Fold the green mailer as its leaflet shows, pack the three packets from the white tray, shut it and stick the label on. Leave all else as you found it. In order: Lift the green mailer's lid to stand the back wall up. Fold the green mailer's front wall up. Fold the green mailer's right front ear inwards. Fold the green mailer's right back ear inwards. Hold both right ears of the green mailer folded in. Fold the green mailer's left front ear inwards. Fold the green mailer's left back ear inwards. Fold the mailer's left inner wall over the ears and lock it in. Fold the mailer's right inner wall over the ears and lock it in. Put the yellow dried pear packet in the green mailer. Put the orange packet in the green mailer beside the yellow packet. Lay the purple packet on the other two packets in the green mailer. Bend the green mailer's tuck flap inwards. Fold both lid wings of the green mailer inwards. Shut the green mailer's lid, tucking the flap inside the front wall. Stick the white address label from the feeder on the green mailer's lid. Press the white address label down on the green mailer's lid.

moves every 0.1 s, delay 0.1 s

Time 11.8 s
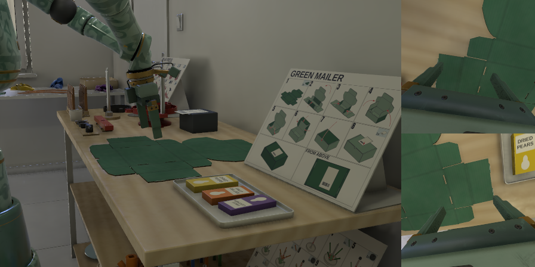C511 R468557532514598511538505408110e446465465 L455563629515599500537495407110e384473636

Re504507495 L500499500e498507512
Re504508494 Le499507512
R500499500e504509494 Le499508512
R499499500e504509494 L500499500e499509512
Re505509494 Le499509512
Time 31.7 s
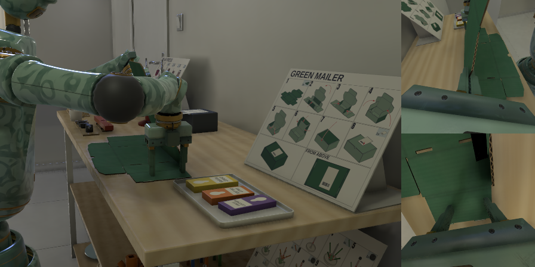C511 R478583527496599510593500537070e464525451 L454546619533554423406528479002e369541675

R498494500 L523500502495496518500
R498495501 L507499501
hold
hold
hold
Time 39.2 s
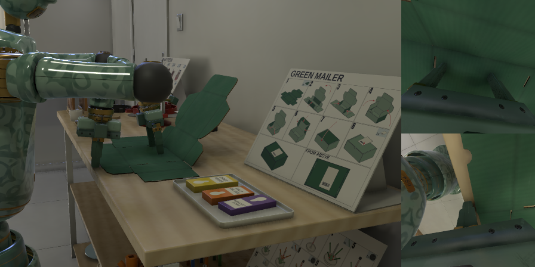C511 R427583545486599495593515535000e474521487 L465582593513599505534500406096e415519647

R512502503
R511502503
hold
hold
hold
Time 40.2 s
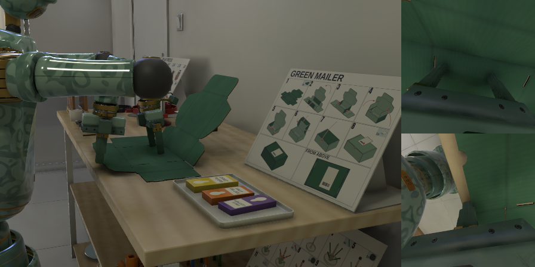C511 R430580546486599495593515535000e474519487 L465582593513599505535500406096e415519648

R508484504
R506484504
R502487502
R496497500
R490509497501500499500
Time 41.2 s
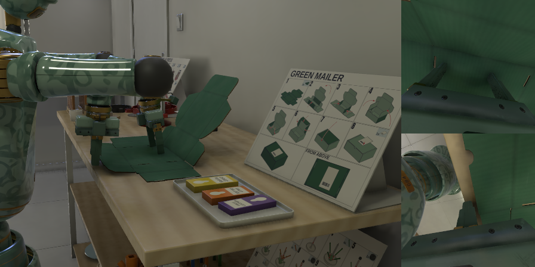C511 R427582545490599496593510535000e474518489 L466582593513599505535500406096e415518647

hold
R506502501
R511503501500499500500
R510499501
R507492502
R507486503
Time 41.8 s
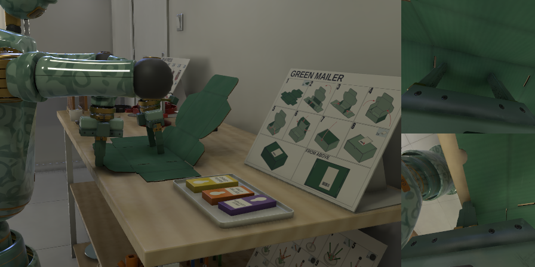C511 R430582545490599496593511536000e474518487 L466582593513599505535500406096e415518648

R510483504
R516480506
R523478509e499488495
R529480512501500498500
R533486514502500496500
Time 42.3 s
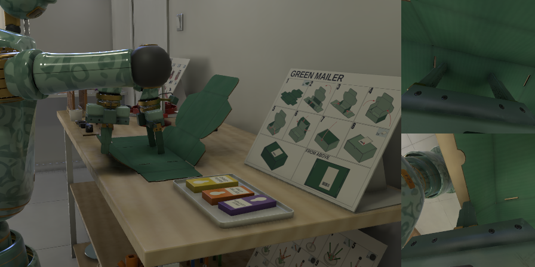C511 R435573547489599495593512536000e474512485 L466582594514599505535500406096e415518647

R536494515503501494500
R537502515503501492500
R535508513502500493500
R531513511502500495500
R525516508
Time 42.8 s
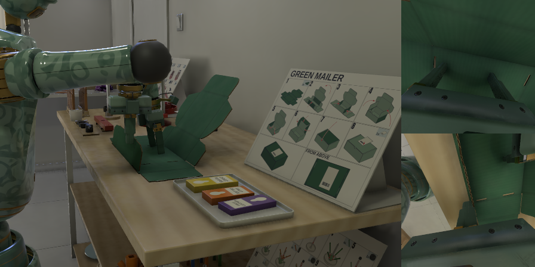C511 R452569554498600499593502536000e474510485 L466582594513599505535500406096e415518647

R517516506
R510511503
hold
hold
hold
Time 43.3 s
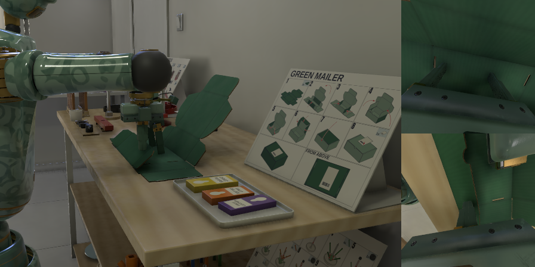C511 R459574556499600500593500536000e474515486 L466582594514599505535500406096e415519647

hold
hold
hold
hold
hold
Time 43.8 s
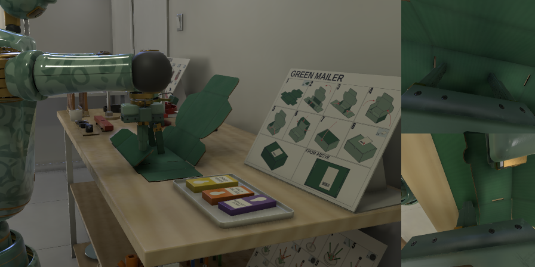C511 R459574557500600500593500536000e474515486 L466582594514599505535500406096e415518647

hold
R501501499
R491492493500500500500
R479483485499499501500
R470485477498499504500
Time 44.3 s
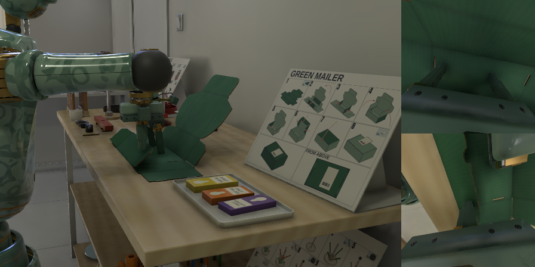C511 R458574556500600501593500536000e474514485 L466582594513599505535500406096e415518647

R469494472498500507500
R475504468500500508500
R484510464503500507500e491519456
R496514463509501507500
R507515466513501506500
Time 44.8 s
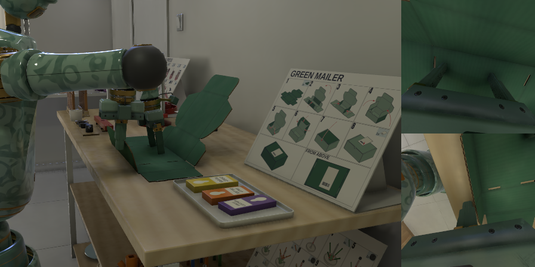C511 R444571540490599501592509537000e472514470 L466582594513599505535500406096e415518647

R522510481510501502500
R534504500507501499500
R536500518510501499500
R532499528513501499500
R524499535513500499500
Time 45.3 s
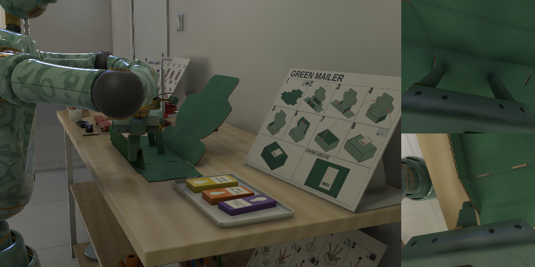C511 R455575533486597518593507537000e464523451 L466582594513599505535500406096e415518647

R517500539510500499500
R510505540506501500500
R502510539
R489512535
R478510530
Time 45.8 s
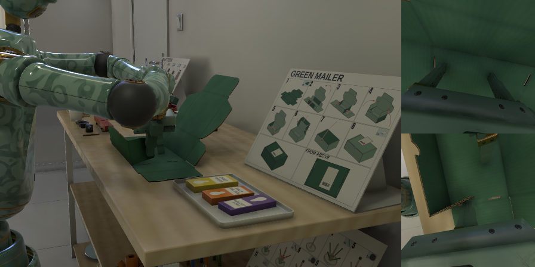C511 R464577554485593535593501537000e469529463 L466582594513599505535500406096e415518647

R473506520
R474503511
R484501504
R497500499
R515495488
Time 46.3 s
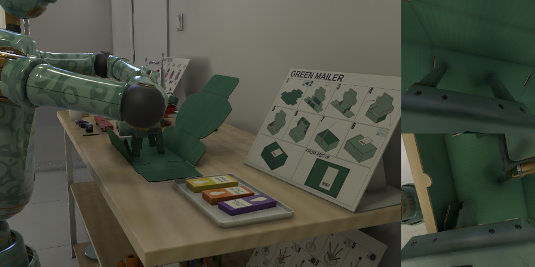C511 R453580563486593535593500537000e471531473 L466582594513599505535500406096e415518647

R529490475500500499500
R528487463501500496500
R523487459503499494500
R532491467507499493500
R548496477511499493500
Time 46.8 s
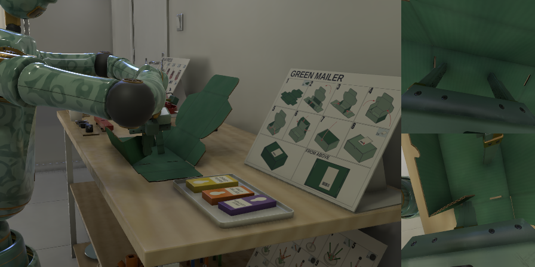C511 R462575552489592537593496537000e466528457 L466582594513599505535500406096e415518647

R556498482513498494500
R558498484514498494500
R557499490513498493500
R556501499512498494500
R554504513510499495500e512511520
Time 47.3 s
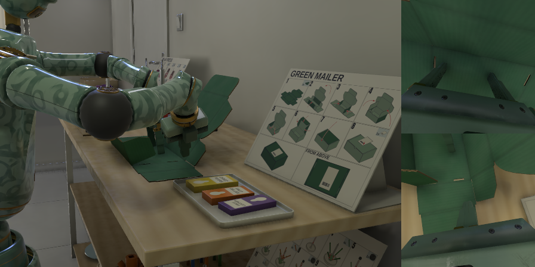C511 R489573541498583556590477537000e459531445 L466582594513599505535500406096e415518647

R549506525509499495500e517512531
R528506532
R503504531
R480501516498502498500
R466499500494503499500
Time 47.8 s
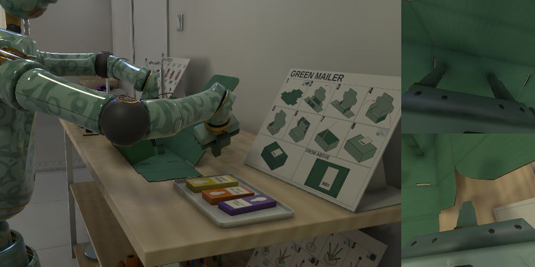C511 R510575552502574567587466535000e465537458 L466582594513599505535500406096e415518647

R459497494488503503500
R455502499483502509500
R456503509481502512500
R457505518482502512500
R462509525488502507500
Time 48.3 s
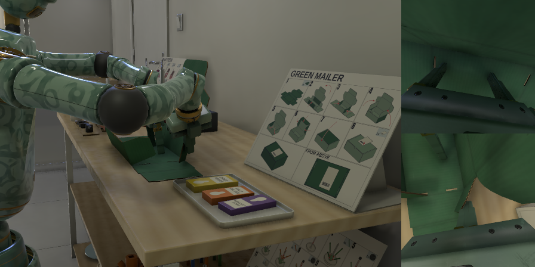C511 R490573550498587549591481537000e466529456 L466582594514599505535500406096e415519648

R469512530494501502500
R478511534500500496500
R489511537503500491500
R503509535505500487500
R514506530506500485500
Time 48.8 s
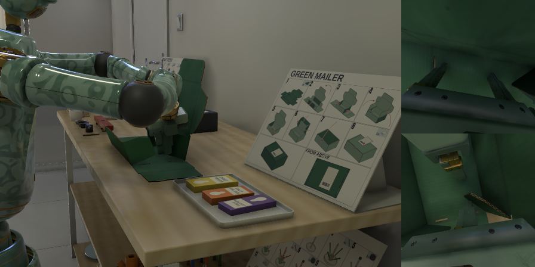C511 R475578566500592540592484536000e471530472 L466582594513599505535500406096e415518647

R512503518504500490500
R505500503501500497500
R498493480497500508500
R497486462494500517500
R508480457495500516500
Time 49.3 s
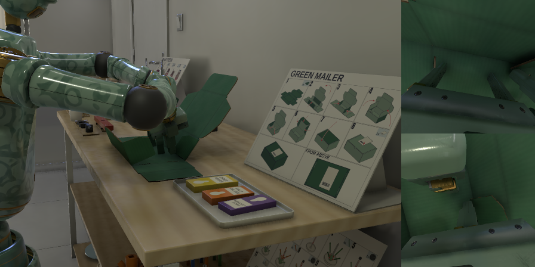C511 R478579571508590543590475536000e472532475 L466582594513599505535500406096e415518647

R517477463495500510500
R503472474488501502500
R483467484480501496500e506455514
R471465490476502492500
R471466491476502491500
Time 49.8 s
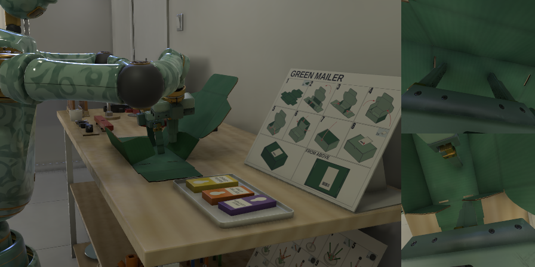C511 R480567555496595529593492537000e471517469 L466582594513599505535500406096e415518647

R482479493485501494500
R494492497
R500499499498500500500
hold
hold
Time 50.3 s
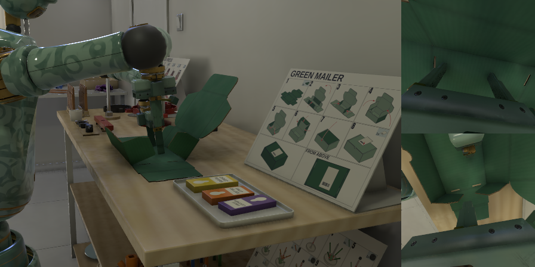C511 R470556551508600504593492537000e472502477 L466582594513599505535500406096e415518648

R504504501500500501540
R508509503500500501540
R510512505499500502540
R510512505499500502540
R507512503500500501540
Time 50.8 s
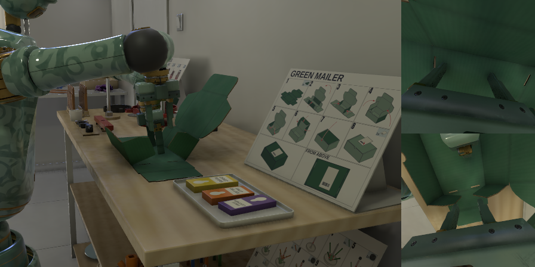C511 R473559553506600503593494537043e472504479 L466582594513599505535500406096e415518647

R503512501500500500536
R501508500
hold
hold
R497509500500500500463
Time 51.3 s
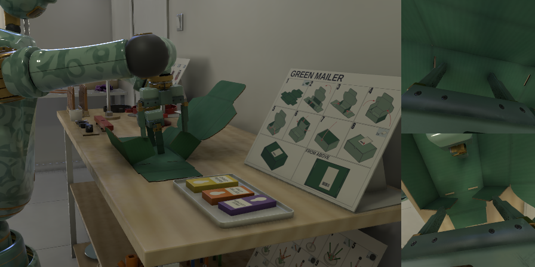C511 R475562554506600503593494537108e473507480 L466582594513599505535500406096e415518647

R495511500
R494511500
hold
hold
R500507500
hold
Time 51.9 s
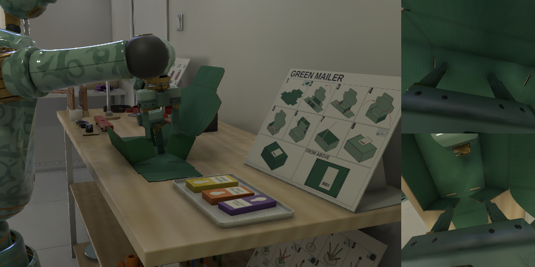C511 R473563554507600503593492537071e473507480 L466582594514599505535500406096e415518647

hold
R498510500500500501473
R496513500
R497512500499500501500
hold
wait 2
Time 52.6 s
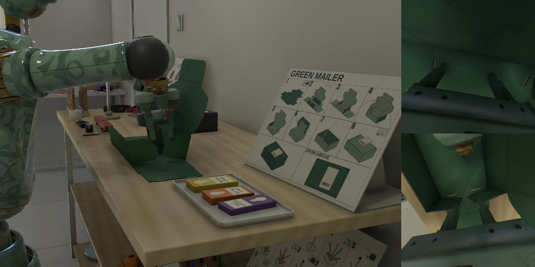C511 R472565554507600503593492537042e473508480 L466582594514599505535500406096e415518647

hold
R498510500498500505479
R496512500497500509500
R498509501498500507500 L498505500
R499506500 L499501500
L499495499
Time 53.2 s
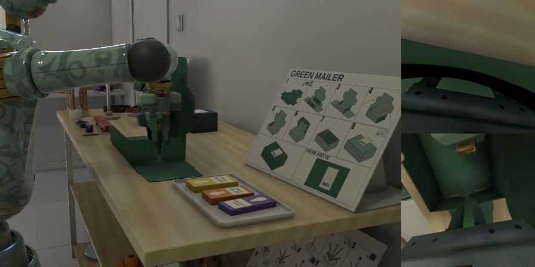C511 R471567554499600500593501537020e473509481 L466582594513599505535500406096e415518647

L499491499
L500492500
hold
hold
hold
hold
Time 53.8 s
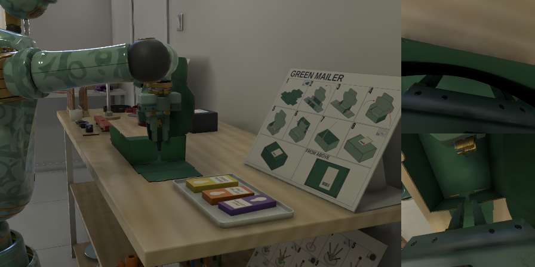C511 R471567554499600500593501537020e473509481 L465579593513599504535500406096e415516648

hold
L501500500
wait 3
R500506500500500498497 L491488506499506501460
R501507500501500495500 L481476512499514501460
R501506500502500494500 L472470519497526500460
R501507500502500494500 L466471524496536501460
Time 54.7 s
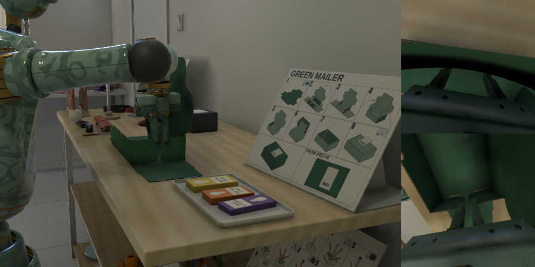C511 R471567554503600501593497537016e473509481 L462574596513599502525499403057e411514652

R501508501502500494500 L463472528496541502460
R501508500502500495500 L462473527496543502482
R501508500 L457480525496545502500
R501508499500500499500 L453490523496547501500e459513525
L453501517496545501500
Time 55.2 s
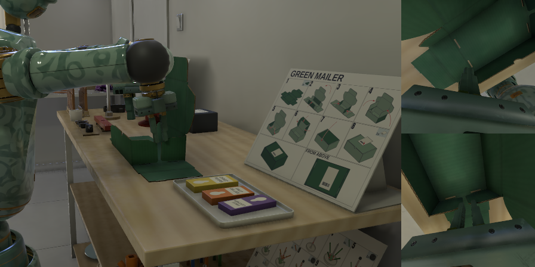C511 R472567554513599505592486536015e473509479 L444560607509599489461493408000e390514670

L458510509497541501500
L468522500498532500500
L480533495498521500500
L497533498498512498500
L512525504498505496500
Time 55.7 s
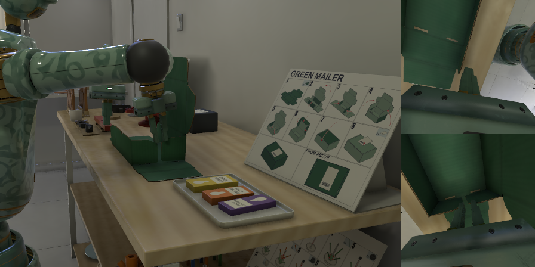C511 R472567554514599506592485536015e473509479 L422568612498598480409490459000e376524676

L526513507499501496500
L536506505500500496500
L540505495499500495500
L539504485499499494500
L532500474500499496500
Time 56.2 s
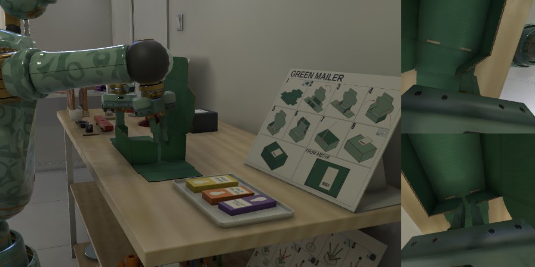C511 R472567554514599506592485537015e473510479 L435574613505597478407496464000e380531674

L524496467
L513499463500500499500
L502504463
L493505469
L489502476e509505491
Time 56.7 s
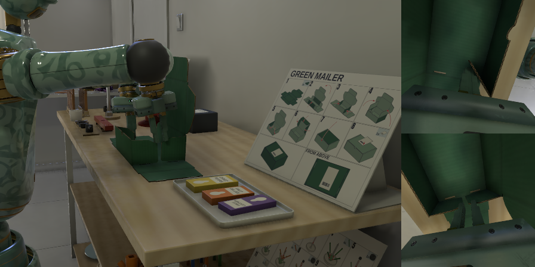C511 R472567554514599506592485536015e473509479 L445574596508597478407500463000e397532664

L492501487
L498500499
L507496519
L511492537
L504495546501500496500
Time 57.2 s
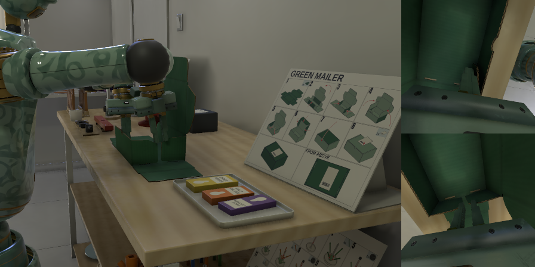C511 R472567554514599506592485537015e473509479 L443574593509597478407500463000e397533663

L496501548502500492500
L503502550499501488500
L517499552494502484500
L525498553492502482500
L528498550493502483500
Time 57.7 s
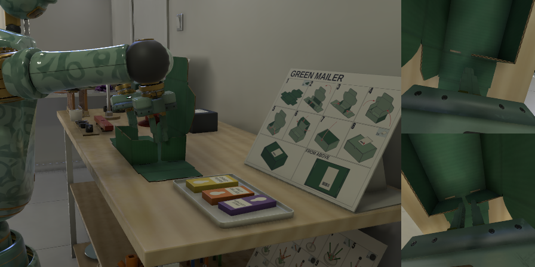C511 R472567554514599506592485537015e473509479 L446573619525594475408515464000e375535674

L540502537494502486500
L550505521495502489500
L548507503497501493500
L534506490499500496500
L506503483502499498500
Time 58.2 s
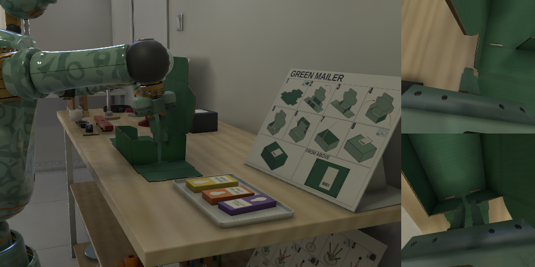C511 R472567554514599506592485536015e473509479 L464574636543583465412532466000e373541673

L481500481504498501500
L470498477505497503500
L471498471505498505500
L478498465503499507500
L486500461503498508500
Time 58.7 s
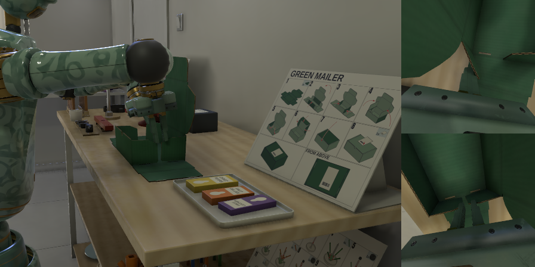C511 R472567554514599506592485536015e473509479 L459574625543586472412533465000e373541674

L497499461510496507500
L506497464517495504500
L519500468516496495500
L527505472510499487500
L529506481505500487500
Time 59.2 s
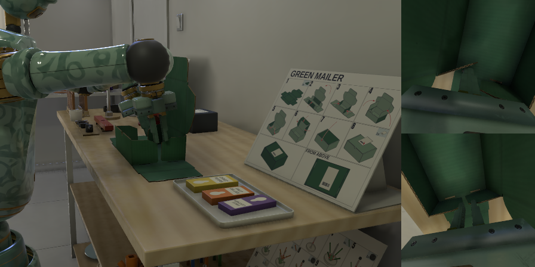C511 R472567554514599506592485536015e473509479 L460573606539592493413535465000e393537665

L527503490503500491500
L518500497
L504499501
L483494510497500507500
L467489519494500515500
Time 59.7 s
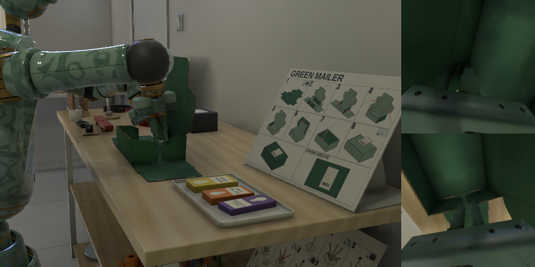C511 R472567554514599506592485536015e473509479 L470575601551586498418548468000e400540659

L466489530494500516500
L473493539494497514500
L475498541492481513500
L474501540489464513500
L473502538488455514500
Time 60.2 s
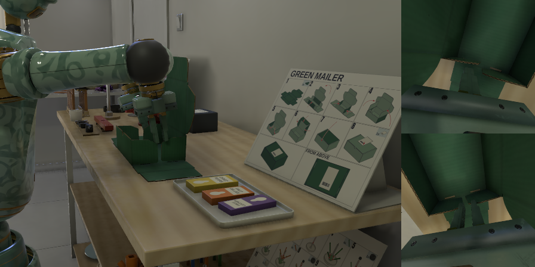C511 R472567554514599506592485536015e473509479 L454571617530595491415523453000e386532671

L473503538488452514500
L477506538493452514500
L480510538498452514500
L483513538501452514500
L484515536503454514500
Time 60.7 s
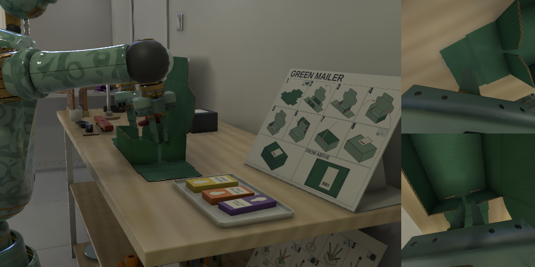C511 R472567554514599506592485536015e473509479 L440573637514599495480498402000e371525677

L487517528503464511500
L492517518502476507500
L496512509501488504500
hold
hold
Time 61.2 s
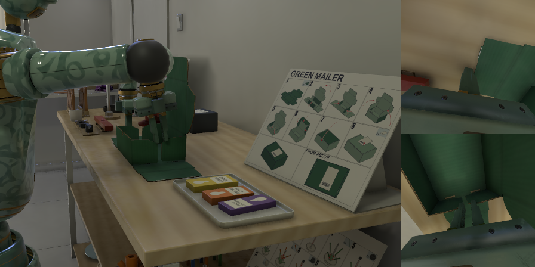C511 R472567554514599506592485536015e473509479 L434581649499600501537501407000e369524678

L501500500
hold
L502503500
L503505500
L504505500500501500500
L504504499
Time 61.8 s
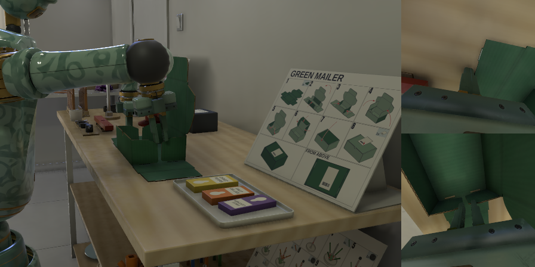C511 R472567554514599506592485536015e473509479 L434582649499600501536502407000e369524678

L503504496
L504504494
L504503492
L504503491
L503502493
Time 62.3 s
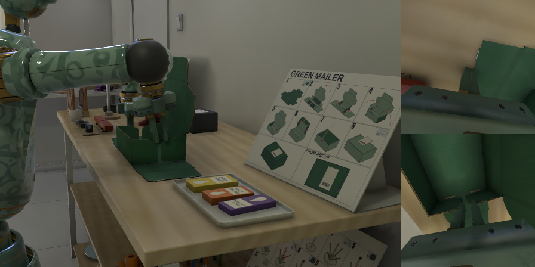C511 R472567554514599506592485536015e473509479 L435583648499600502536502407000e371525677

hold
hold
L502497498
L502494497497501499500
L503487495495500498500
L503482492494500498500
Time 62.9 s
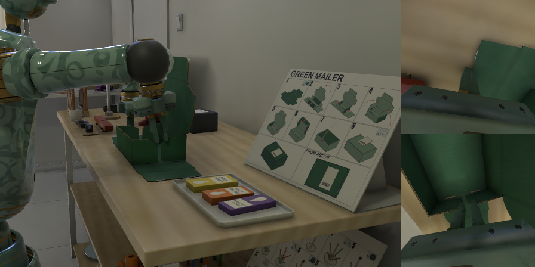C511 R472567554514599506592485536015e473509479 L436582648499600502536502407000e371524677

L504480490493500498500
L504480489493500498500
L503483491494500498500
L502487495496500498500
L499500503497500499500
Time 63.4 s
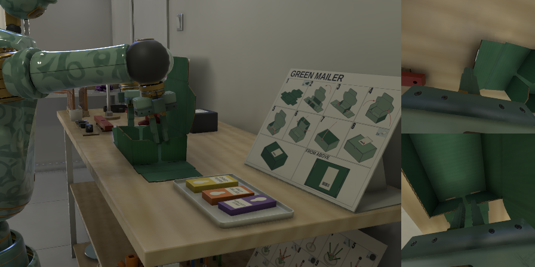C511 R472567554514599506592485536015e473509479 L437573645502600492536492407000e370521678

L497515510497500499500
L496527512497500499500
L497531510496500499500
L500520501496500498500
L502505494495500498500
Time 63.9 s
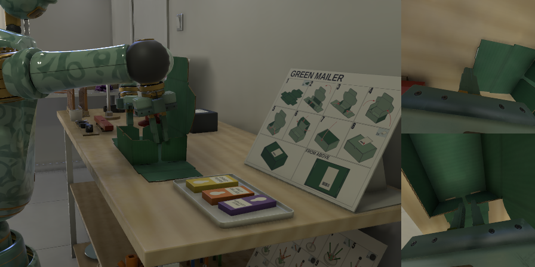C511 R472567554514599506592485536015e473509479 L436581648504599486535485408000e365525679

L503492490486500495500
L504485490477500492500
L505480488478500492500
L507477483485500494500
L509471480493500494500
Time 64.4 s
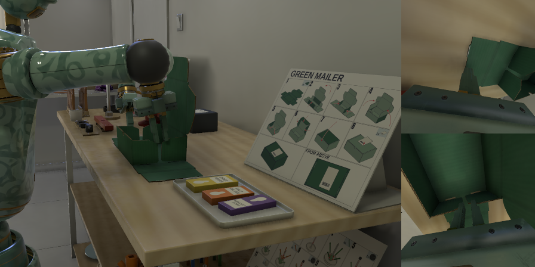C511 R472567554514599506592485536015e473509479 L437577644514590460532457415000e359527679

L509465480499500492500
L510464478501500493500
L511468474501500495500
L513474469501500497500
L513479465501500499500
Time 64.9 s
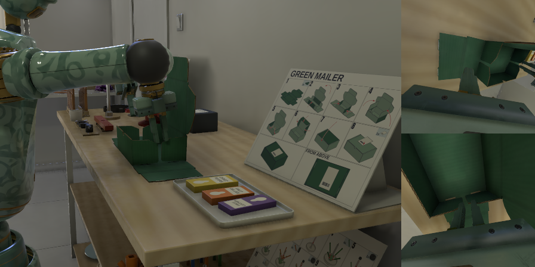C511 R472567554514599506592485536015e473509479 L442561634524586456527450417000e362523679

L514484461502500501500
L514489462503500501500
L509495476
L503499492500500500500
hold
